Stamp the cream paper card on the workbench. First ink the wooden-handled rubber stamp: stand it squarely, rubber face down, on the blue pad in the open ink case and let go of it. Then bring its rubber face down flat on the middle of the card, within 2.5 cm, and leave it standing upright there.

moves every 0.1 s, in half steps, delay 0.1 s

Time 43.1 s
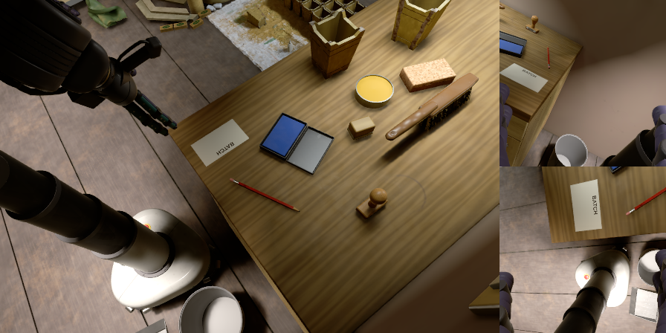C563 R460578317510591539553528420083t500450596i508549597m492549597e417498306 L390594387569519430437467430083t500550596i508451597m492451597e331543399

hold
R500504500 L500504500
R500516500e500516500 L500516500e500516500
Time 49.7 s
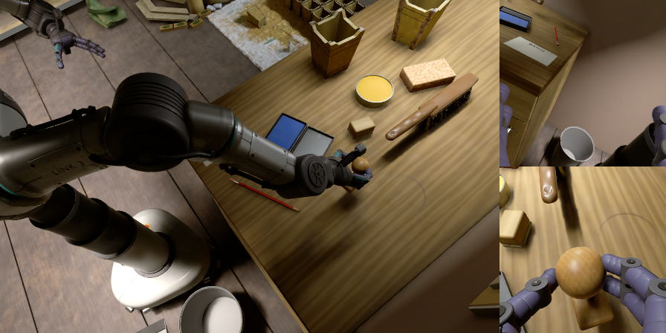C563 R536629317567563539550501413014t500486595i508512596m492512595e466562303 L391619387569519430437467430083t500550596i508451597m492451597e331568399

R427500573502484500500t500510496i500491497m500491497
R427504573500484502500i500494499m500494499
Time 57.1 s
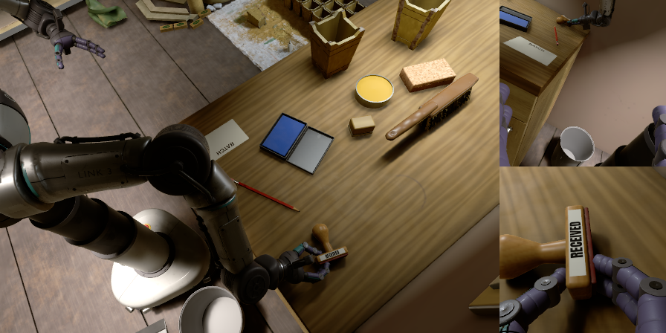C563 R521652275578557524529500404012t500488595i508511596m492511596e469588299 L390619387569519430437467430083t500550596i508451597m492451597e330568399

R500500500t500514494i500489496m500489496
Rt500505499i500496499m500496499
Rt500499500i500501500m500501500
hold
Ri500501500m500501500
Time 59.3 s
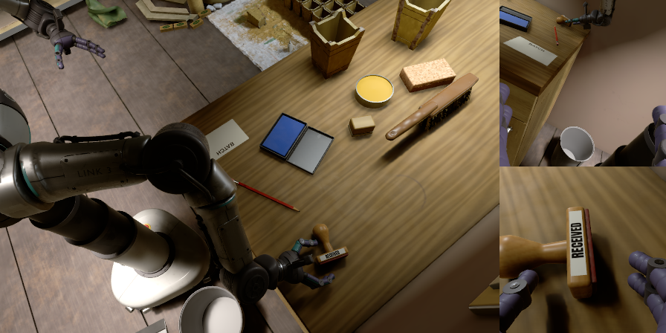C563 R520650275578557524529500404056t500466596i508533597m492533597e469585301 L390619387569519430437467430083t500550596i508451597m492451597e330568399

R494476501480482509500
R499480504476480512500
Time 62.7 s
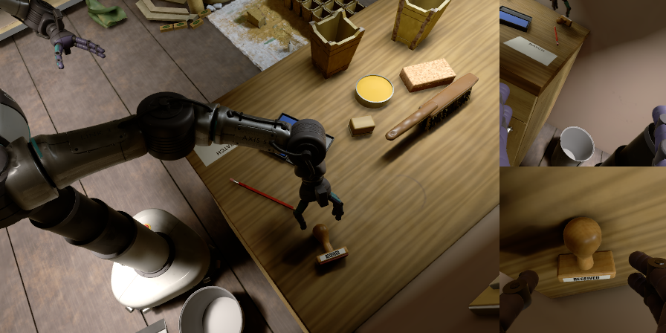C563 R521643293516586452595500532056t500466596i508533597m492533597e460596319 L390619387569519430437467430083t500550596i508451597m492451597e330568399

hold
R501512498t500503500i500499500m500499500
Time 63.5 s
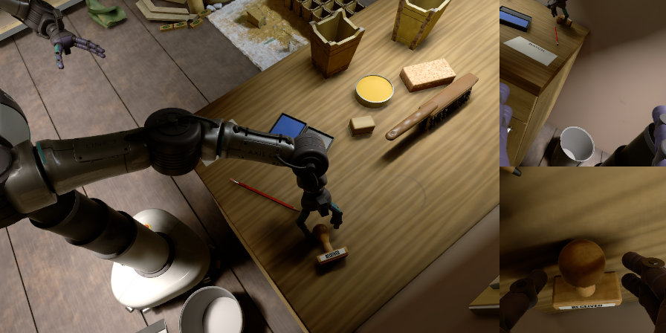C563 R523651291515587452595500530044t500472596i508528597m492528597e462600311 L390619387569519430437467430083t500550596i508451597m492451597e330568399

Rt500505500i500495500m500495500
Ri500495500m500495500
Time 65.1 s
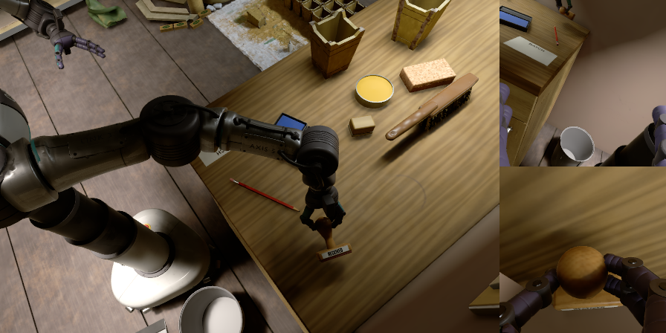C563 R523638290508594466597500522023t500482596i508517597m492516597e465590312 L390619387569519430437467430083t500550596i508451597m492451597e330568399

R501474498521528503500
R501478498521528501500
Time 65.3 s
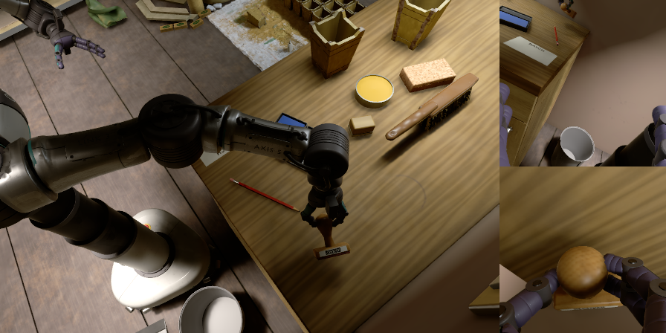C563 R522635290503596473599500512023t500482596i508517597m492516597e467587309 L390619387569519430437467430083t500550596i508451597m492451597e330568399

R500482498520528499500
R500484498520528499500
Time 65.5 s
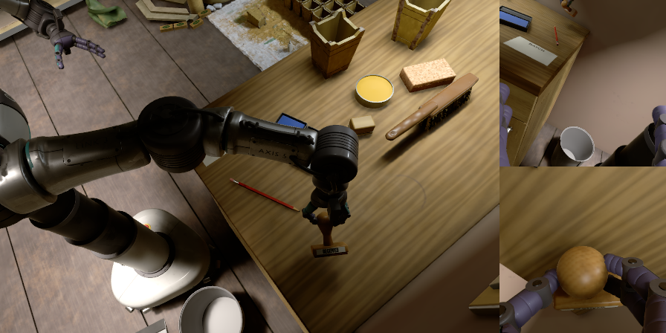C563 R523633290501598481600500501023t500482596i508517597m492516597e468585306 L390619387569519430437467430083t500550596i508451597m492451597e330568399

R500486498520530499500
R500488500520530497500
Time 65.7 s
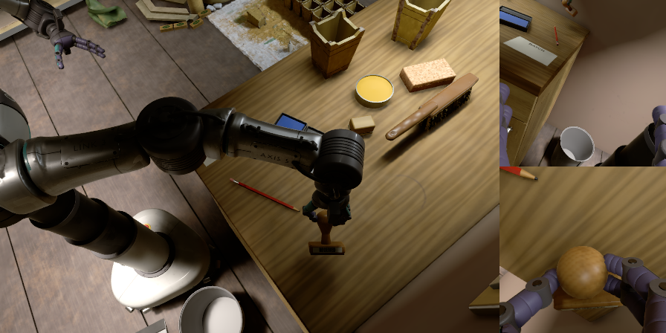C563 R523631290499599488599500490023t500482596i508517597m492516597e468583304 L390619387569519430437467430083t500550596i508451597m492451597e330568399

R497490505519528495500
R495492512519528495500e495494512
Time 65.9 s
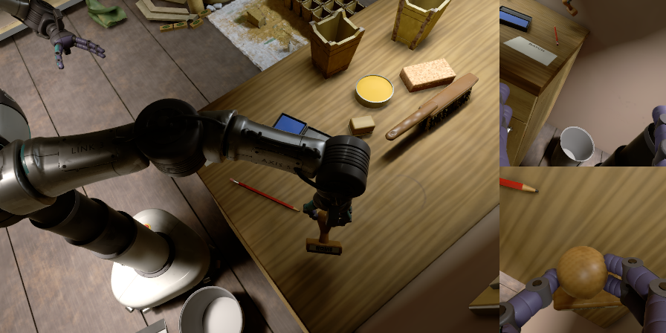C563 R523630290500600496598500478023t500482596i508517597m492516597e468582304 L390619387569519430437467430083t500550596i508451597m492451597e330568399

R494494518517530496500
R495496520517530494500
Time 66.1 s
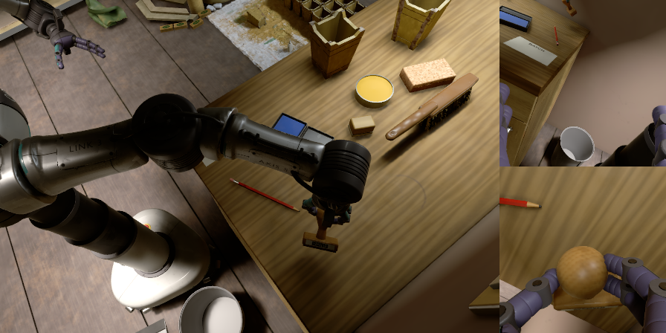C563 R522629292501600503595500468023t500482596i508517597m492516597e468581306 L390619387569519430437467430083t500550596i508451597m492451597e330568399

R493496520517528492500
R491498523517528492500
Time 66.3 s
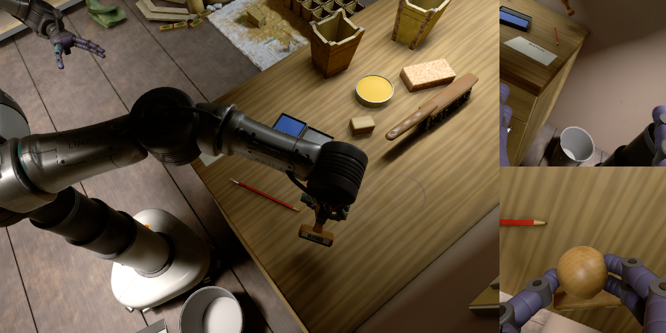C563 R521629295505599510590500457023t500482596i508517597m492516597e467580309 L390619387569519430437467430083t500550596i508451597m492451597e330568399

R490498525516530490500
R492498525516530488500
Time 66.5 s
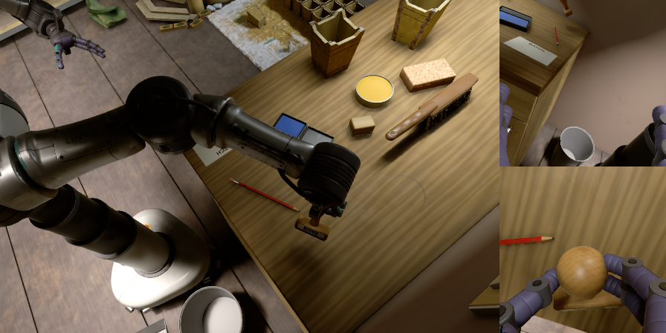C563 R521629297510598515585500447023t500482596i508517597m492516597e465578313 L390619387569519430437467430083t500550596i508451597m492451597e330568399

R492500527516530488500e482494535
R491500529516530488500
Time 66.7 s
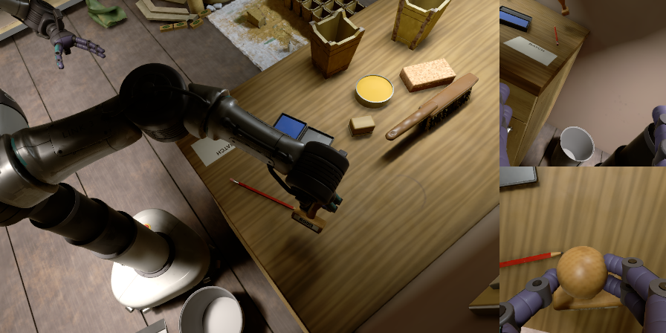C563 R520629300516597520578500437023t500482596i508517597m492516597e463577317 L390619387569519430437467430083t500550596i508451597m492451597e330568399

R489500530514530488500
R489500530511530487500
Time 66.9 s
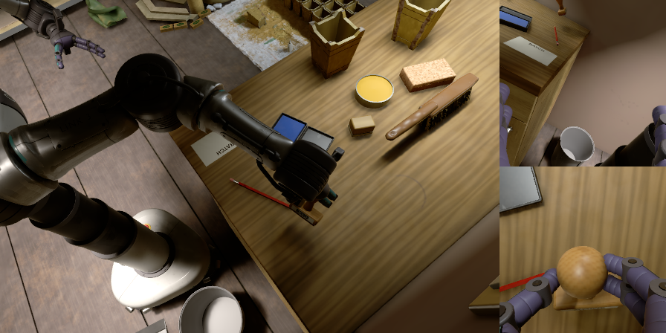C563 R519629304523594523570500429023t500482596i508517597m492516597e460576321 L390619387569519430437467430083t500550596i508451597m492451597e330568399

R489500530511530485500
R489500531511528485500
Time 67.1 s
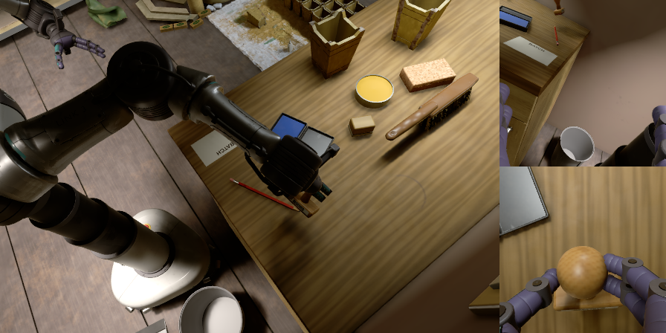C563 R518629307531592524561500421023t500482596i508517597m492516597e457575325 L390619387569519430437467430083t500550596i508451597m492451597e330568399

R490500533511528485500
R490500533509530486500e464502538
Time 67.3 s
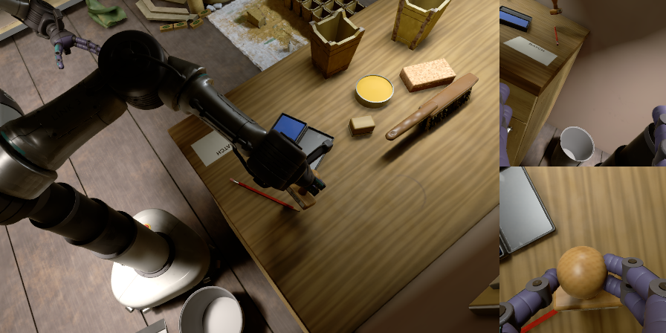C563 R517629311539589524552500415023t500482596i508517597m492516597e454574329 L390619387569519430437467430083t500550596i508451597m492451597e330568399

R488502534508530484500e460506539
R488500536506530484500e456504538
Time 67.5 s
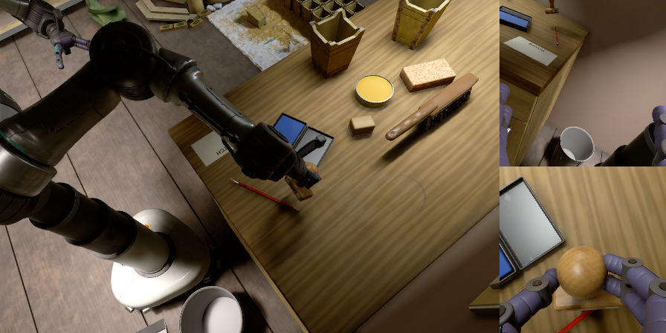C563 R516629314547586522542500409023t500482596i508517597m492516597e449574334 L390619387569519430437467430083t500550596i508451597m492451597e330568399

R488500536506532484500
R489502538506530482500
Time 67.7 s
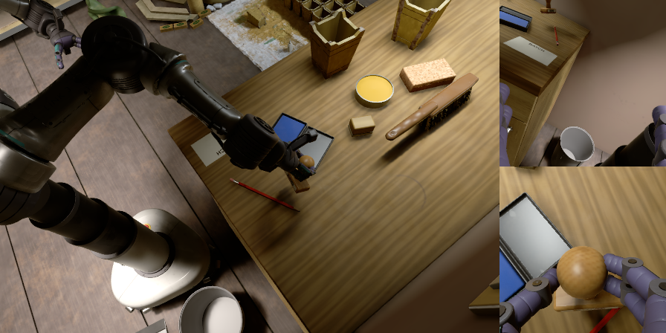C563 R514629318554582518531500405023t500482596i508516597m492516597e444575337 L390619387569519430437467430083t500550596i508451597m492451597e330568399

R489502538504530483500
R489502538502530483500
